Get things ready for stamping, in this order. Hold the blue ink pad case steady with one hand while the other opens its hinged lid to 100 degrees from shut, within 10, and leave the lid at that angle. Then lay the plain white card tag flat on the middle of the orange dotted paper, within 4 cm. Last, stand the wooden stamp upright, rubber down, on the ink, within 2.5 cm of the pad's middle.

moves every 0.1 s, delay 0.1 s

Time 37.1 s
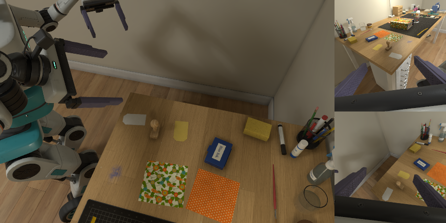C552 R463614367563561548533535412128e388614280 L441654472538542418411492455128e355669518

hold
R501500500
R505501499501501501500
R513502497501503502500e512499500
R522504495502505504500e520499500
R530509494502507506500e528499501
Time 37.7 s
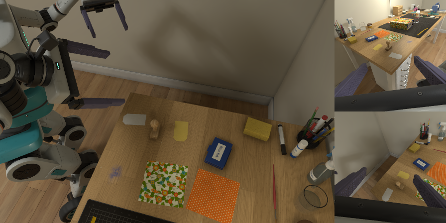C552 R467615366563562547530537412128e393614280 L441654472538542418411492455128e355669518

R538514493502509507500e533500502
R546520493502511507500e537502504
R552528493501513509500e544503508
R555537494499515509500e548504512
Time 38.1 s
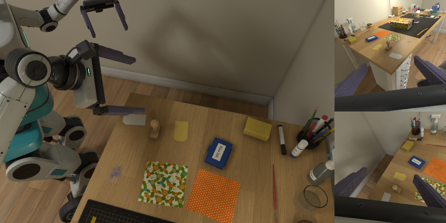C552 R484622363562567541513542410128e409614282 L441654472538542418411492455128e355669518

R557548494496517509500e550506516
R556555495494518508500e550507520
R552562497491519507500
R547565498489518505500
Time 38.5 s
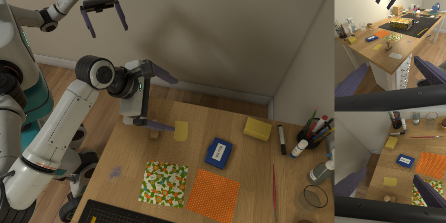C552 R508643361559578521484537408128e431618291 L441654472538542418411492455128e355669518

R541566499487517503500e545515532
R536562499485515500500e541515533
R530556501484512496500e535513534
R525548503484510493500
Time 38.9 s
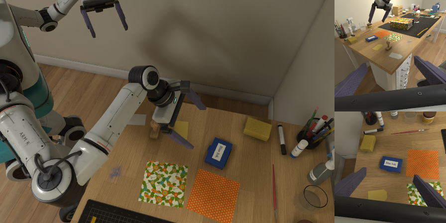C552 R527674360558581487460515410128e449624305 L441654472538542418411492455128e355669518

R519540505486507492500
R515533507487505491500e520513530
R512524508489503491500
R510516508492501492500
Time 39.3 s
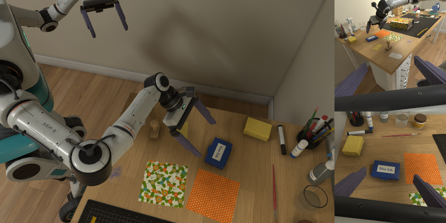C552 R534688363564571469453503412128e458630318 L441654472538542418411492455128e355669518

R506512506494500494500
R504507504496500496500
hold
hold
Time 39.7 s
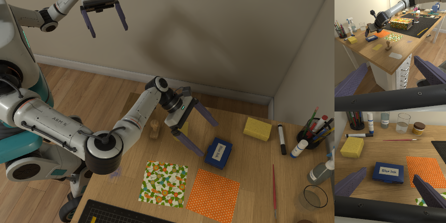C552 R536692365569563463453500412128e460633323 L441654472538542418411492455128e355669518

R503507498
R507515497
R511524495
R513528494
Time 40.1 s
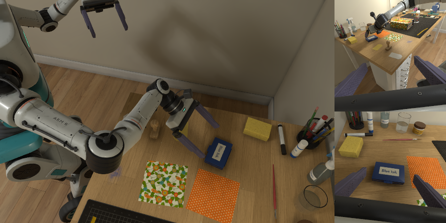C552 R539698364568563463453500412128e460635324 L441654472538542418411492455128e355669518

R511525495
R507519497
R504513498
R502509499
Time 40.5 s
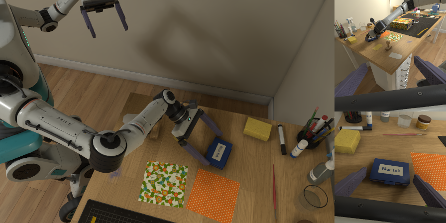C552 R543707362569563463453500412128e460638326 L441654472538542418411492455128e355669518

R501506499e501500502
R500504500e501498501
hold
R500502500
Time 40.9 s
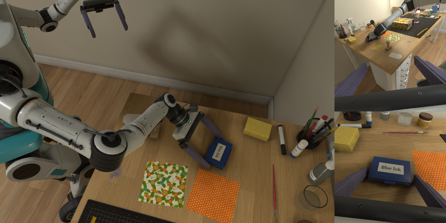C552 R543708362569563463453500412128e461638327 L441654472538542418411492455128e355669518

hold
hold
R500502500500500500497
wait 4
R500502500500500501497
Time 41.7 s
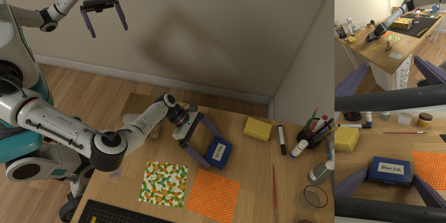C552 R543708362569562463453500412125e461638327 L441654472538542418411492455128e355669518

hold
R500502500500500501497
hold
R500502500500500500497
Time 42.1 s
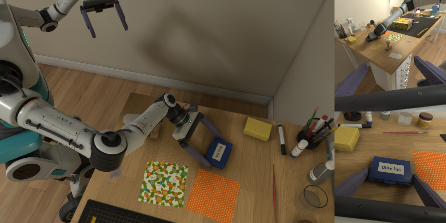C552 R543708362569563463453500412119e461638327 L441654472538542418411492455128e355669518

hold
R500502500500500500497
hold
R500502500500500501497
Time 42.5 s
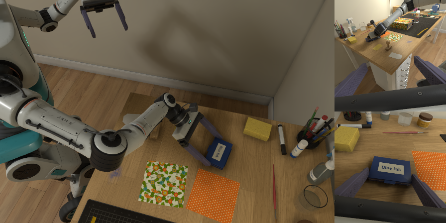C552 R543708362569562463453500412113e461638327 L441654472538542418411492455128e355669518

hold
R500502500500500500497
hold
R500502500500500501497
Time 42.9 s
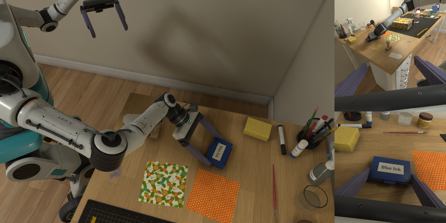C552 R543708362569562463453500412110e461638327 L441654472538542418411492455128e355669518

hold
hold
R500495500 L500500500500500500467
R499487501500499500500
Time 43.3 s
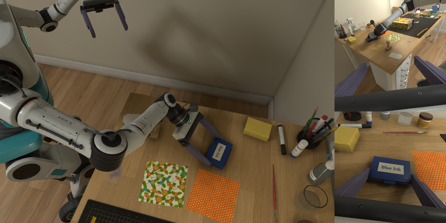C552 R543708362569563463453500412110e461638326 L441654472538542418411492455128e355669518

R494480509500495500500 L500500500
R486479518500490500500 L500500499
R481484527500486499500 L504502495502498501500
R478491531500483500500 L508504489504497501500
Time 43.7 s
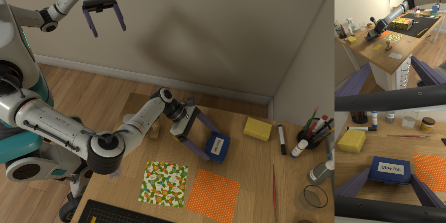C552 R539700367572563471463500407110e459635322 L441654471539542418411492454095e355669518

R476495532500482500500 L512506483506495501500
R476495532500482500500 L514507478507494502500
R475495533500482500500e497494493 L515507477507493502500
R474495533500482500500 L516508477508493502500
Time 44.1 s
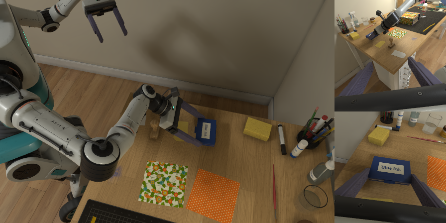C552 R528698382577563491489500401110e457633318 L447657463543550425415495447095e359669516

R474495532500482500500 L516508477508493502500
R473496530500482500500 L516507477508493502500
R472496529500482500500 L515507478508494502500
R471497529500482500500 L514507478507494501500
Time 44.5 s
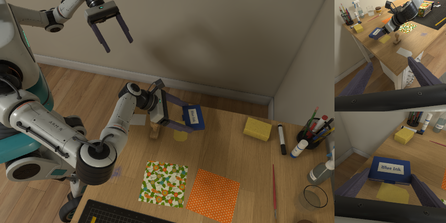C552 R517696395577563513516500401110e456632315 L454660453549560437421499438095e367667513

R470499528500481501500 L515508478507493501500
R470499527500482501500 L514507479507493502500
R477499522501487501500e495510496 L510504484506496502500
R486499513501492500500e489525494 L506503491503498501500
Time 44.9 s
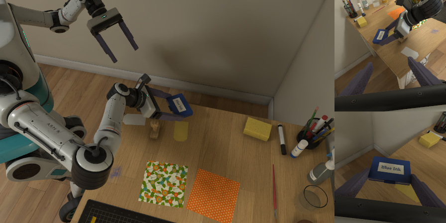C552 R504695407570563532542500409110e454634313 L460663444552568448427504431095e376665509

R493500505500495500500e485529491 L504502495502498500500
R495500502500497499500e488520494 L503502495502498500500e505505489
R494499505501496499500e493512497 L503502495502498500500e507509483
R493499507501496499500e496507498 L503502494e507508483
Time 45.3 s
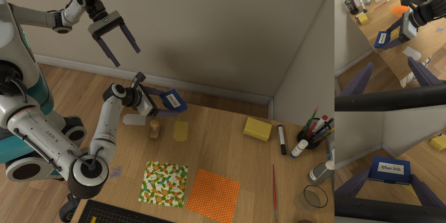C552 R501695410568563537548500413110e449643310 L461664441553570452429506430095e378667504

R492500506500496500500e498503499 L504502495502499501500e507505485
R491499507500495500500 L504502494502498501500e508504484
R482501512500491500500 L507504489504496501500e512508473
R472502518500486500500 L512506482506495501500e518509459
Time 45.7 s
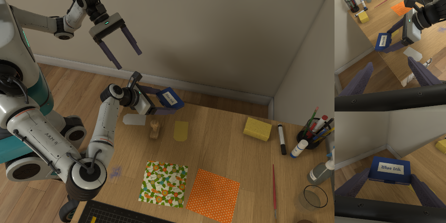C552 R495695414564563544557500418110e448644310 L464666438554572457432508427095e382669495

R465505517500483500500e493504493 L514506479507494502500e519505455
R463508512500484500500e484513489 L513507480507494502500e516502460
R466508507501486500500e481515488 L512510482507495501500e511500468
R472507505501489500500e484512490 L513515484505496501500e506501476
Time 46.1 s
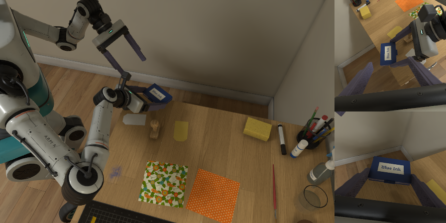C552 R481697420553563557573500432110e443648306 L469668430555577468437513424095e389671478

R482505503500492500500e490507494 L514521487503497501500e501503483
R492502502 L513525491e496506491
L511523494
R500501500 L508518497
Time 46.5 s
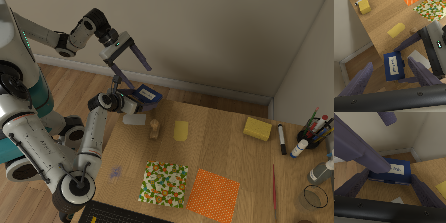C552 R475699421547563562579500439110e440650305 L475678425555579473439515422095e388672473

L504512498
hold
hold
hold
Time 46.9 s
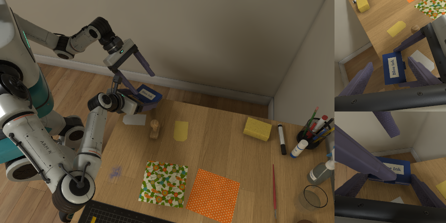C552 R475699421547563562579500439110e440650305 L476682424555579473439515422095e387674473

L503508498
L507516497
L510524495
L511528495
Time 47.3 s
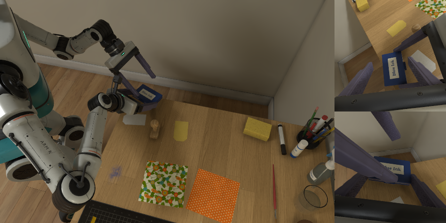C552 R475699421548563562579500439110e440650305 L479688423555579473439515422095e386675472

L508527496e495505499
L504522498
L501518500
L500514500
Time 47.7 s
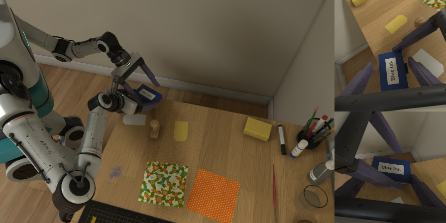C552 R475699421547563562579500439110e440650305 L481697422555579473439515422095e384677471

L500511500
L500507500
L500504500
R500498500
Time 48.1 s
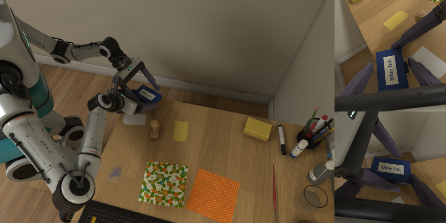C552 R475700421548563562579499439110e440650305 L481701422555579473439515422095e383678471

hold
L500501500
L500501500501500499494
hold
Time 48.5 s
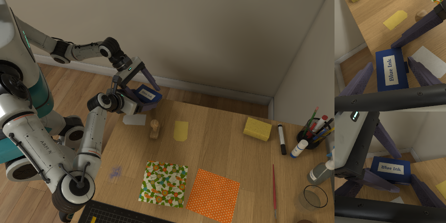C552 R475699421548563562579499439110e440650305 L481702422555579473439515422095e383678471

hold
hold
L500500500500500499494
hold
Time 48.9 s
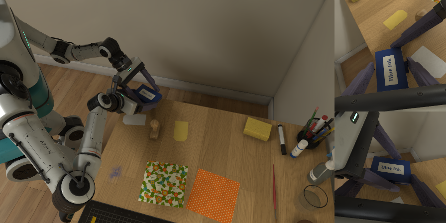C552 R475699421548563562579500439110e440650305 L481702421555579473439515422083e383678471

L500500500500500499494
hold
L500500501500500500494
hold
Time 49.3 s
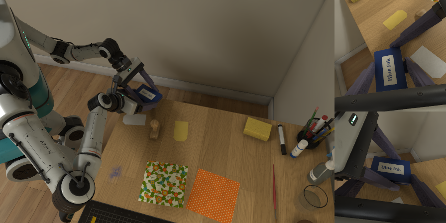C552 R475699421548563562579500439110e440650305 L481702421555579473439515422078e383678471

L501499501500500500494
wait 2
R499500499500500500509
hold
L500499501499500500500
L500498501497500502500
L500497501493500505500
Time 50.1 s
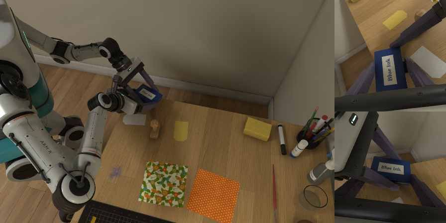C552 R475699421548562562579500439110e440650305 L481702421554579471439513422077e383678471

L501495500490500508500
L501493500488500510500
L500492501486500511500
R499503499 L500491501485500511500e510490503
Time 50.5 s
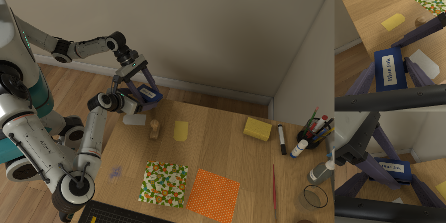C552 R475698421548562562579500439110e440650305 L481700421542580457439490421078e386675470

L501490501486500510500e511488504
L501492501489500508500
L501493500494500504500
R499503498
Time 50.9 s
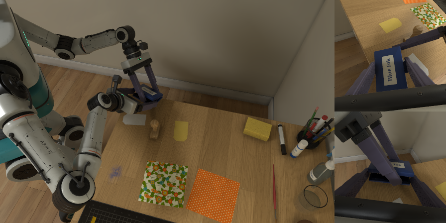C552 R475698421548562562579500439110e440650305 L481698422533577445442471424078e389672471

hold
hold
R499503499500500502505 L501496501494500503500
L501495501490500507505e506492506
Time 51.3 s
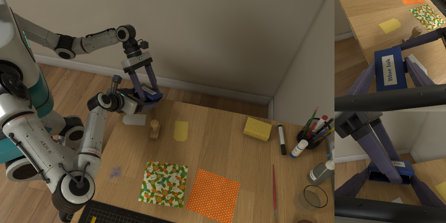C552 R475699421548562562579500439110e440650305 L481697422531576443442467425078e390671471

R499503499499500501500 L501495502487500509500e509488510
L502494502486499510500e509487507
R499501500500500501505 L502494502487499509500e509487504
L502494501490500508505e508486503
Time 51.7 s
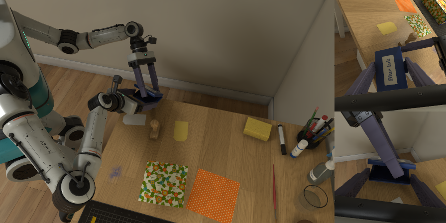C552 R475699421547563562579500439109e440650305 L482695423521567429449446434079e394665474

L501496500494500505500e504491503
L499499499498500502505
L499500499
hold
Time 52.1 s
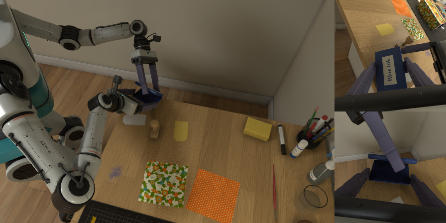C552 R475699421547563562579501439109e440650304 L482694423518564425451440437077e396662475

hold
hold
hold
L499500499500500500510
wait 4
